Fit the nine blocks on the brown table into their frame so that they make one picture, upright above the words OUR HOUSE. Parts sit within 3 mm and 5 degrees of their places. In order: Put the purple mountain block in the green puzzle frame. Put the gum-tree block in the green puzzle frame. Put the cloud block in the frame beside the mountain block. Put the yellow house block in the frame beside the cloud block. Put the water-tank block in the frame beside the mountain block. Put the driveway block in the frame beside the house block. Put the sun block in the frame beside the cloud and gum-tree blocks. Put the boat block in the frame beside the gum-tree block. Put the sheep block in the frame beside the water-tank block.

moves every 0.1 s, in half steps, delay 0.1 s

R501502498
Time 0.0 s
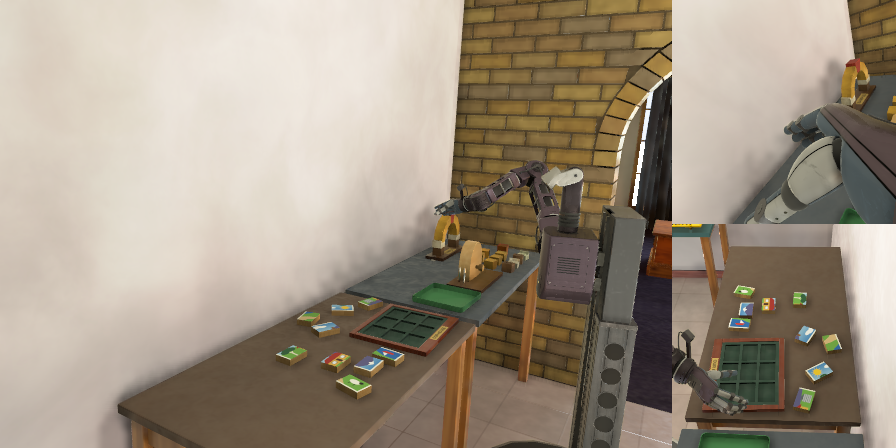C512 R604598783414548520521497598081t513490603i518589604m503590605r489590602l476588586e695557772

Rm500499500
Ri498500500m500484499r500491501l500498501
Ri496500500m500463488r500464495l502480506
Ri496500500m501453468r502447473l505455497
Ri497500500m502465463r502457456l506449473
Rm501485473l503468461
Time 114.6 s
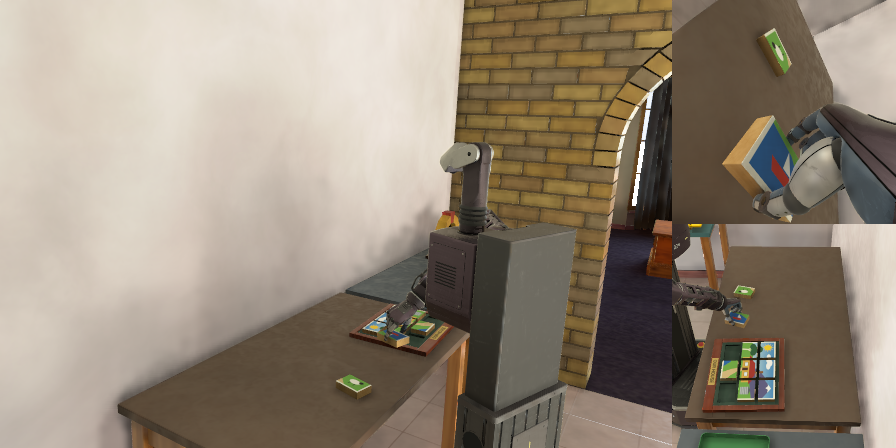C512 R549673645476593529421498438037t513506605i513572605m505538553r492534548l482534543e622588667

R520496531496540501500
R520496531496540501500
R520498531496540501500
R521498529496540501500
R519500528498540501500
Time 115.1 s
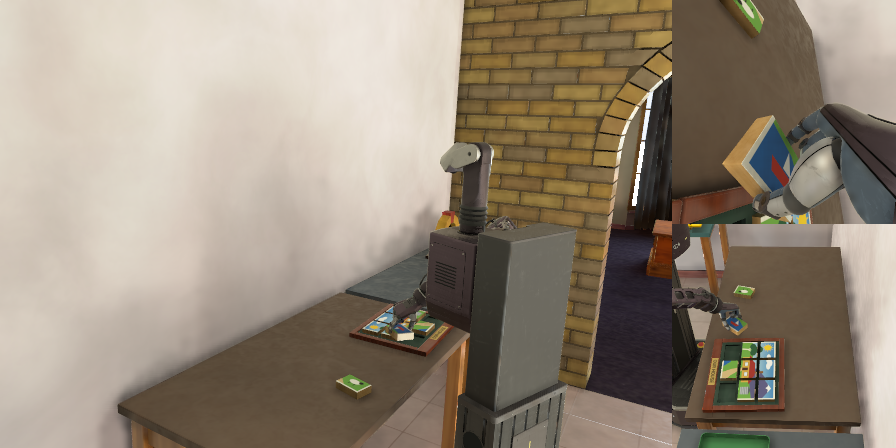C512 R555672653486594532405496469037t513506605i513572605m505538552r491535547l482535543e634593665

R520500531498540501500
R520502531498540501500
R520502531498542501500
R519502530497540503500
R519502530497540503500
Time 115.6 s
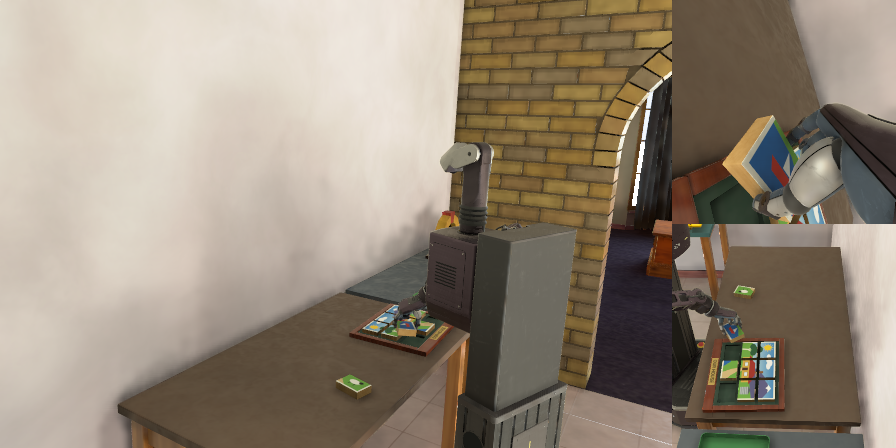C512 R560672661496595532400494504037t513506605i513572605m505538552r491535547l482535543e641597662

R520504531499540504500
R519506528499540502500
R519510528498538501500
R516512525498534501500
R514514523499530504500
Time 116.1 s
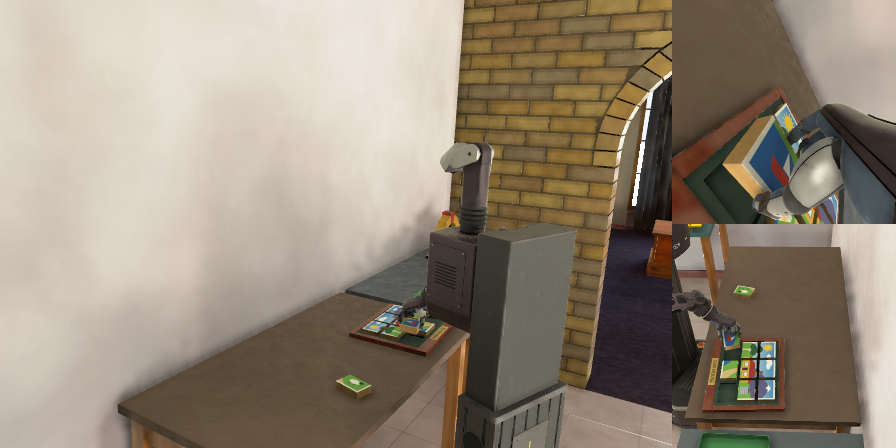C512 R566673669505596529409492540037t513506605i513572605m505538552r491535547l482535543e644601660

R512516516499522502500
R507516510500516500500
R503514505502508501500
R499510502
R501508498500500500500
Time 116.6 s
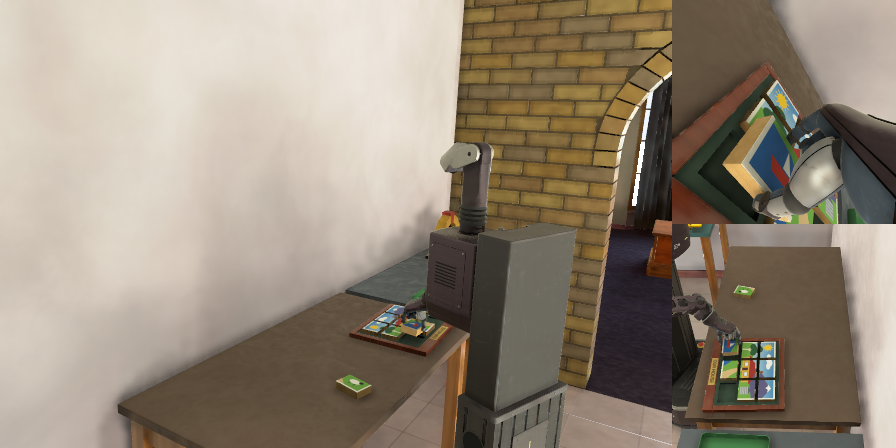C512 R568677672507596529414491551037t513506605i513572605m505538552r491535547l482535543e644604659

R499504498
hold
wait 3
R498506499
R498514499
R498520499498500499500
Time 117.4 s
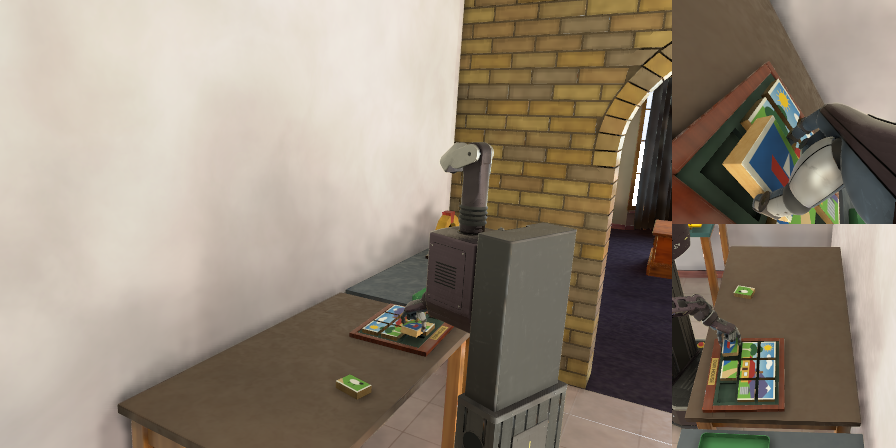C512 R568678672507596528414491551037t513506605i513572605m505538552r491535547l482535543e643605659

R498522499e488502505
R498520499e489506503
R501516498e494506500
R502512499
R503508497
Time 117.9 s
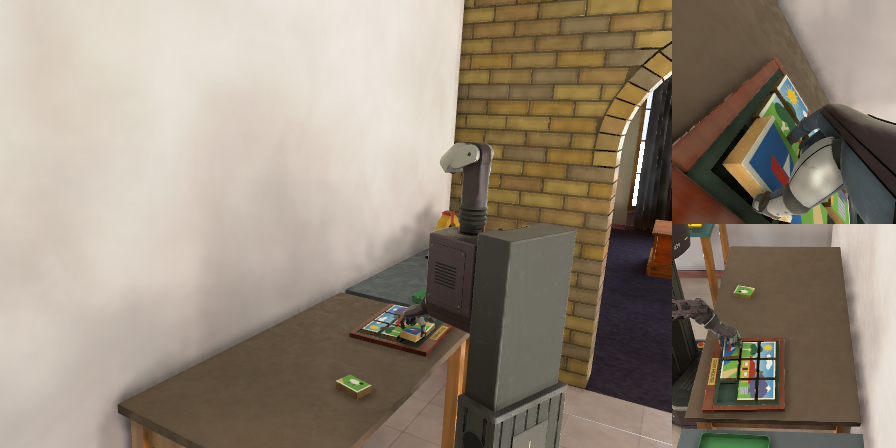C512 R568682672507596528414492551037t513506605i513572605m505538552r491535547l482535543e642606660

R499508498497500495500
R498508499496500491500
R498508501496500493500
R499510502499500496500
R500510500505500495500
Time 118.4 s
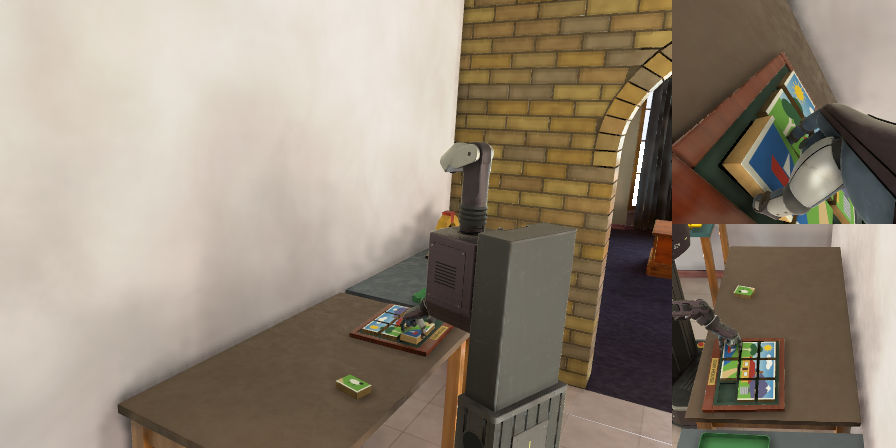C512 R568684672511596525414497551037t513506605i513572605m505538552r491535547l482535543e640606660

R497510497510500493500
R495508495515500490500
R495506495515500492500
R497504495510500494500
hold
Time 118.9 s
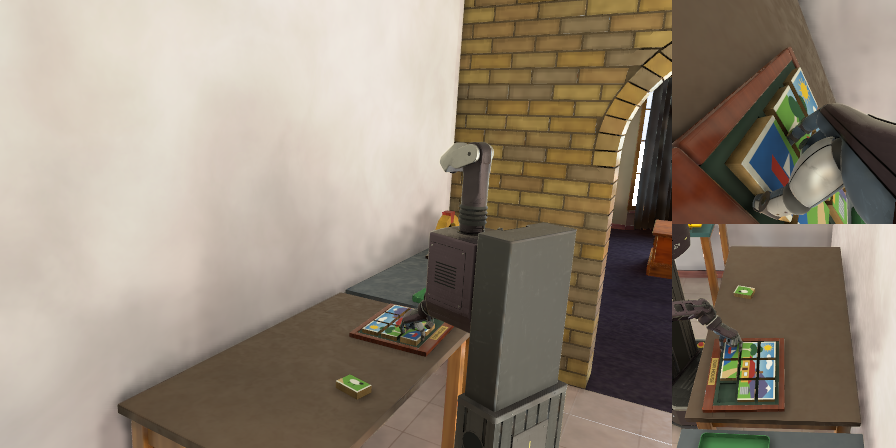C512 R568685672517592534414497551036t513506605i513572605m505538552r491535547l482535543e636609661

hold
hold
Rt500506500i501494500
R499500498t500499500i500499500
Rt500498500i500502500
Rt500498500i500502500
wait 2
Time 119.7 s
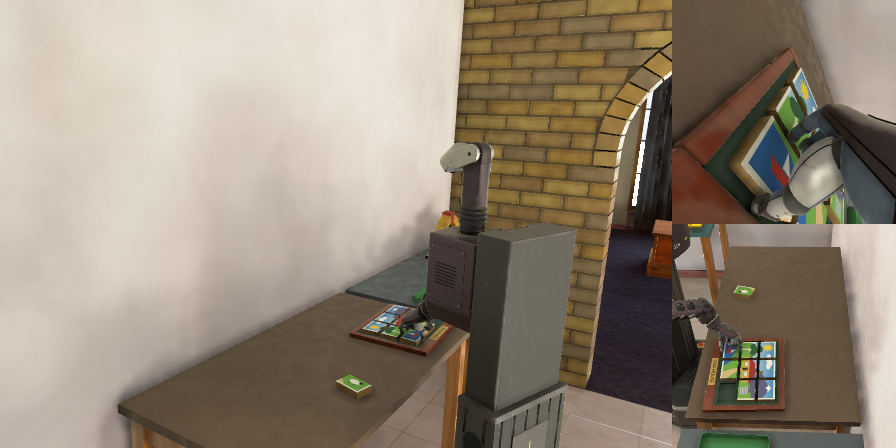C512 R568685672518592535414497551040t513503605i513574605m505538552r491535547l482535543e636609661

R501498498t500501500
R501496498
R499492498
R497488495
R496482493
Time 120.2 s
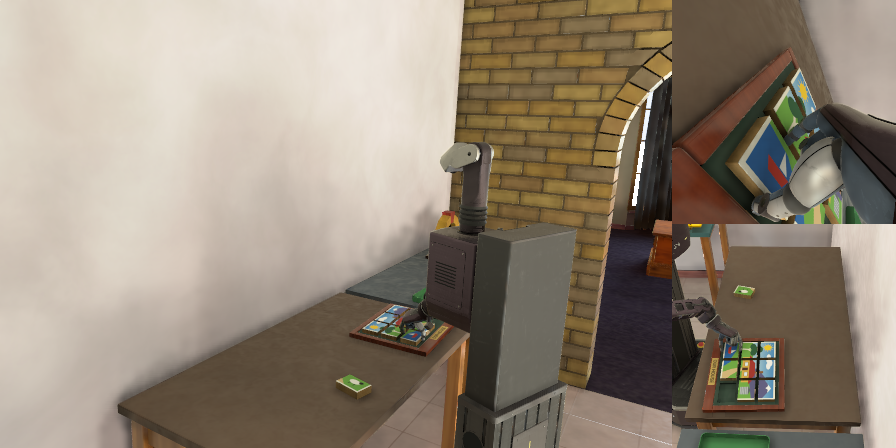C512 R568684672518592535414497551040t513504605i513575605m505538552r491535547l482535543e636608661

R494476492i500501500m500499503r500500501l500499502
R487472488500496500500t500499500m500500505r500499503l500499503
R478470481500492500500m500500505l501498505
R463470471500486500500m500500505r500499505e474486511
R448472463500480500500t500495500i500505500m500500505l500500503e460486516
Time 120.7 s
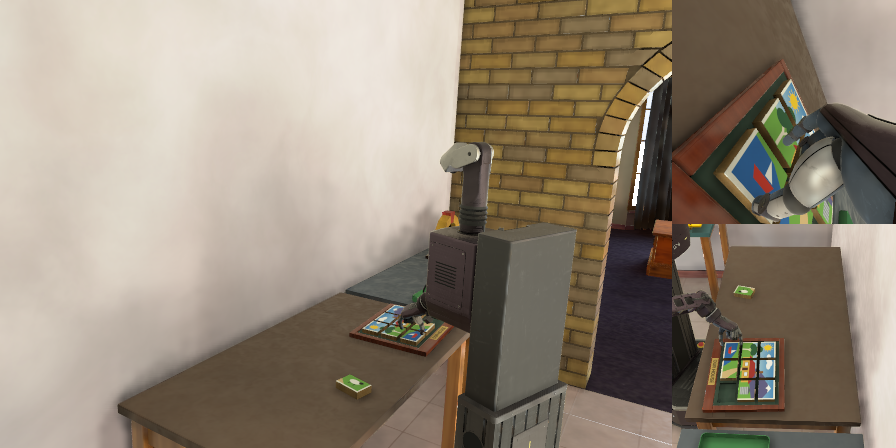C512 R565677669516592536412497548040t513504605i513576605m505537557r491534550l482533547e635606662

R433476450501472498500r500500504l500500501
R425480441501466498500i500503500r500500502l500500501
R423484435500464500500m500500501r500500502
R424490431500462500500l501500501e429502509
R429496428501462498500e424502505
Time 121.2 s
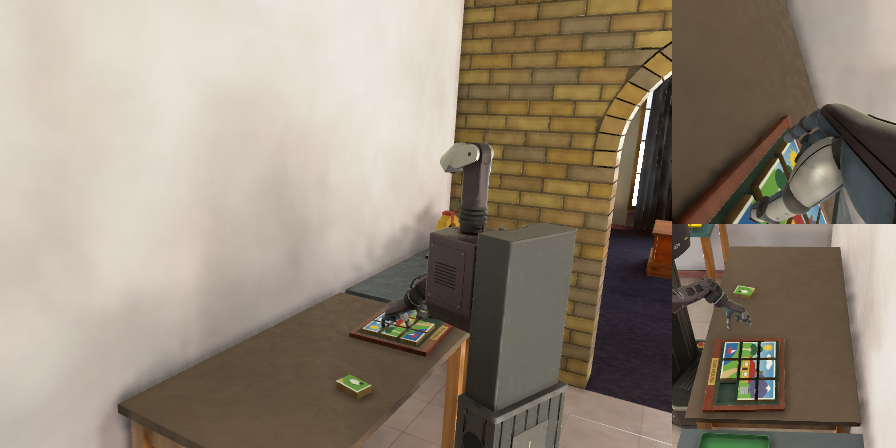C512 R548671655507592539403498523047t513499605i513580605m505537562r491534555l482533549e619605666

R434500425501460498500e427502502
R439502421500460500500e430502499
R444504420500460500500
R447506414500460500500
R452510412500460500500
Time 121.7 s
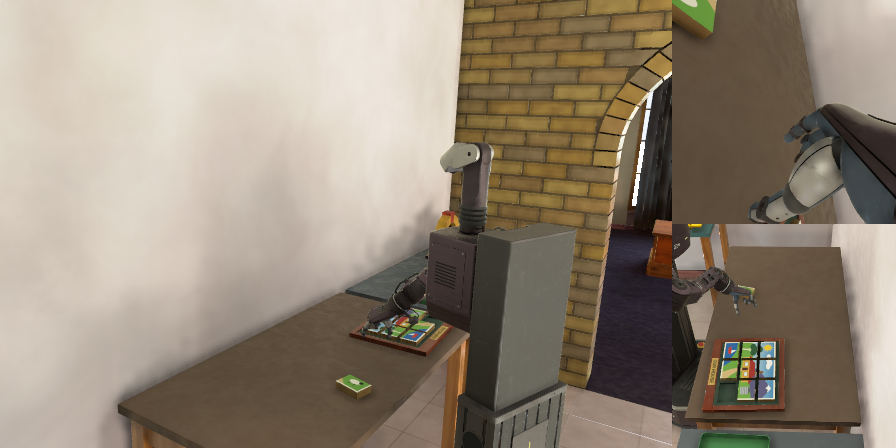C512 R533671638495591540400498492047t513499605i513580605m505537562r491534555l482533550e604606666

R459512409500462500500
R464514407501462498500e427512477
R469516402501460498500e428510475
R473518403500460500500e433512471
R480520403500462500500e442522469
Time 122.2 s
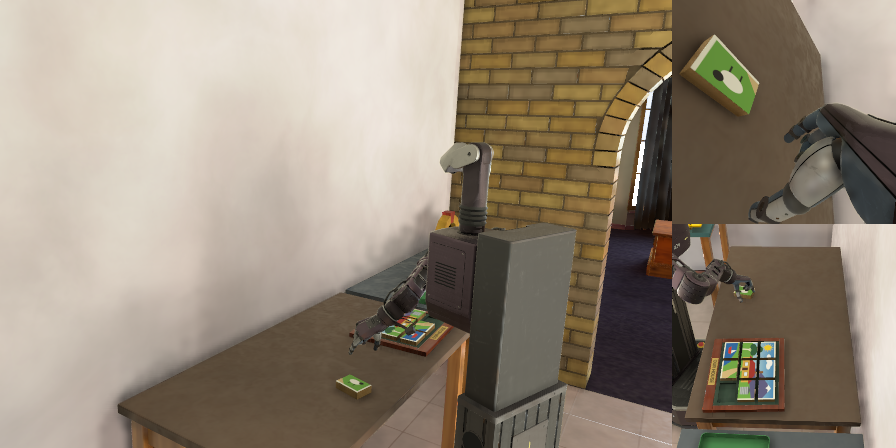C512 R521674613482591537410500456047t513499605i513580605m505537562r491534555l482533550e583610660

R485522406500466500500e456540465
R490522416500470500500e472548467
R493518429500474500500e483548470
R496514449500482500500e489534478
R499508468500488500500
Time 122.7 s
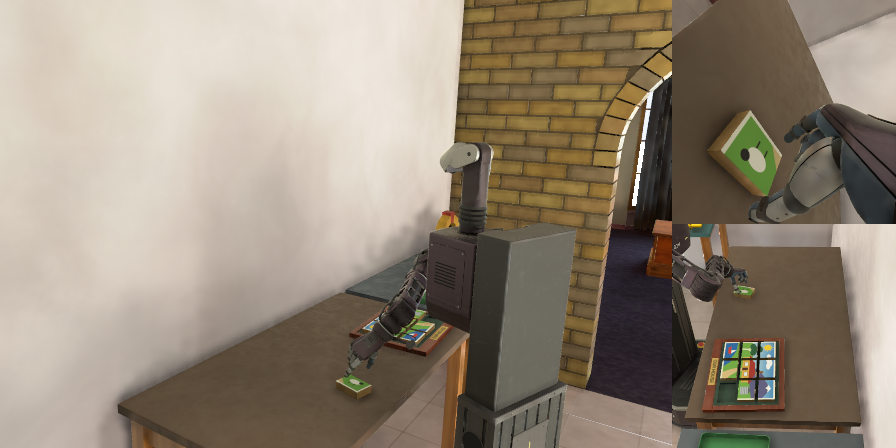C512 R518679592473591531425500434047t513499605i513580605m505537562r491534555l482533550e576620652

R500506485
hold
hold
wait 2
R498506501
R497512503
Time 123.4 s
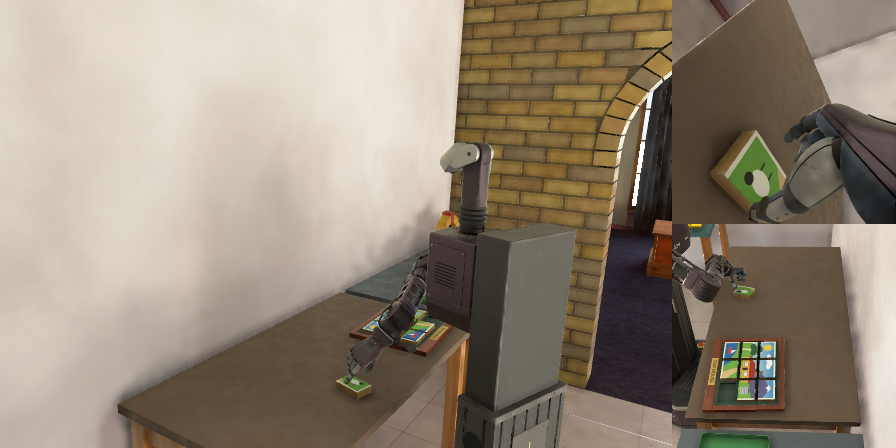C512 R518679589472591530428500431047t513499605i513580605m505537562r491534555l482533550e575621651

R496518505
R495522505498500499500
R492524506
R492524506
R494522507
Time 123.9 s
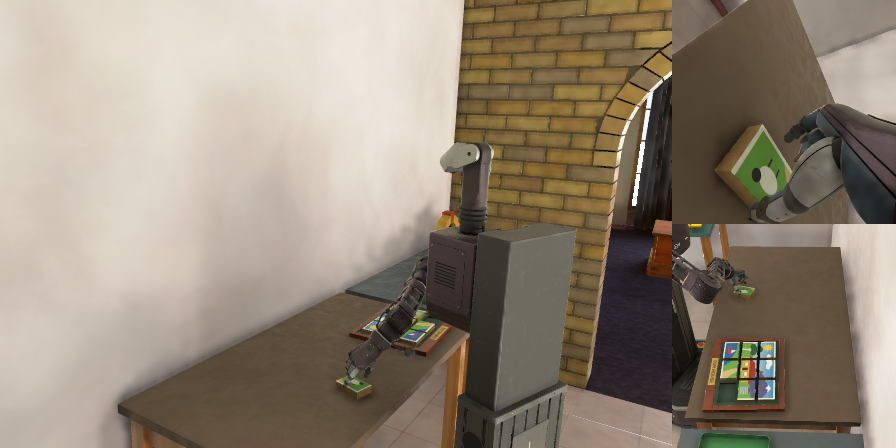C512 R516683590472592529428500431047t513499605i513580605m505537562r491534555l482533550e576623650

R496518505t500504500i500495500
R497514503
R498508501t500504500i500495500
R498504499t500504500i500495500
Ri500495500
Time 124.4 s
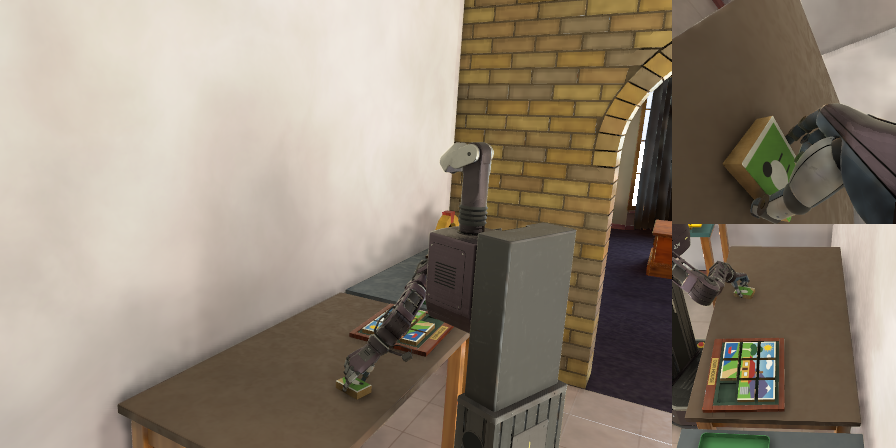C512 R515687592472592529428500431040t513503605i513574605m505537562r491534555l482533550e577624650

Rt500503500i500495500
Rt500502500i500497500
Rt500507500i500493500m500500499r500500499l500500499
Rt500512500i500488500m500500497r500500497l500500498
Ri501488500
Rt500513500i501487499m500500497l501500498
R500498500m500500497r500500498l501500498
R500492500r500500498
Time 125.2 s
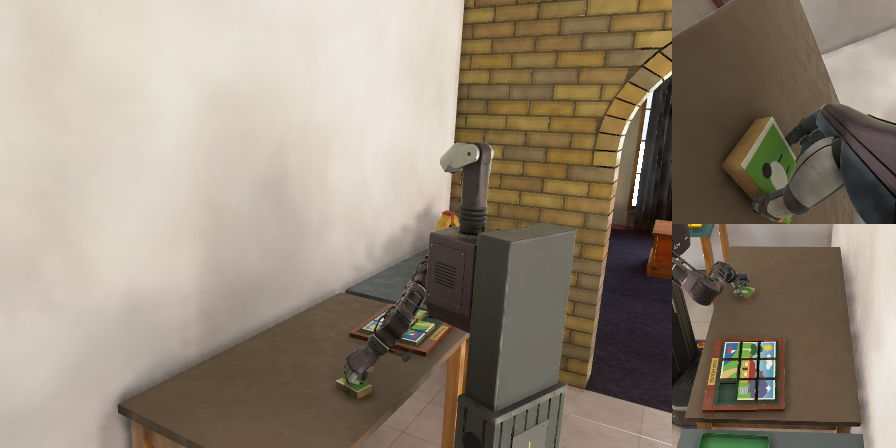C512 R515687592472592529428500431037t513504605i513570606m505537558r491534552l482533547e577624650

R500486500m500500497r500500498l500500498
R501480498
R499474498t501514499i501489499m500500498r500500498l500500498
R499470504m500500498r500501498
R499468512500496500500
